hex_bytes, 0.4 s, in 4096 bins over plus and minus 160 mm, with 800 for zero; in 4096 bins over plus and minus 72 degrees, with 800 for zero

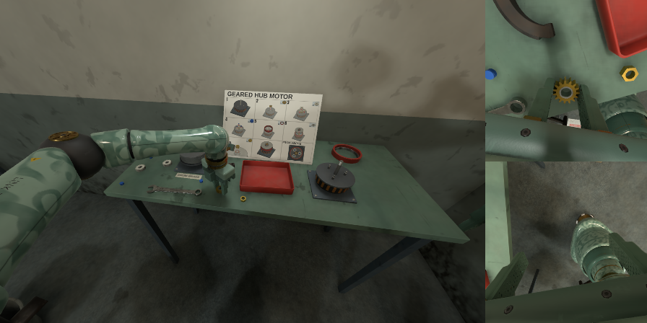R 389 250 79, 1 100 -1, 22 -1 -98, 110. L -80 452 389, 0 100 0, 75 0 -66, 32. Base. Camera 483, 0 64 77, 100 0 0

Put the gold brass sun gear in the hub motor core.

80080080080080080000090FB215A6801803866FFF800800800
